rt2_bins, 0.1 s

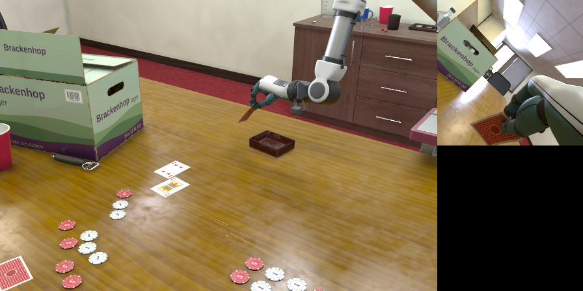R 523 -685 135, -10 -66 -75, 12 -75 65, 0, tips 16 40 126, 24 52 126, 6 52 127, -10 42 59. Camera 1615 64 637, -69 -57 -44, -63 78 -1

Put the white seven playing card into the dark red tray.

0 129 146 128 131 130 114 255 128 128 128 128 128 128 128 128 128 128 128 128
